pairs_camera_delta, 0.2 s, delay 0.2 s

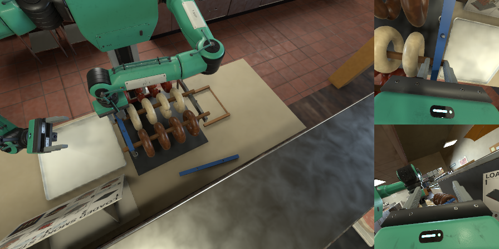R -398 25 582, 95 -15 -26, 10 97 -20, 80. L -279 -26 740, -7 48 87, -88 39 -28, 34. Base. Camera 864, 7 -47 -88

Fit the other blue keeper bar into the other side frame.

R: position x=+0 y=+0 z=+0 | L: position x=+20 y=-14 z=-38 rotation rx=-0.1 ry=+2.1 rz=+3.8 grip=+6 | base forward=+0 left=+0 turn_left=+0.0
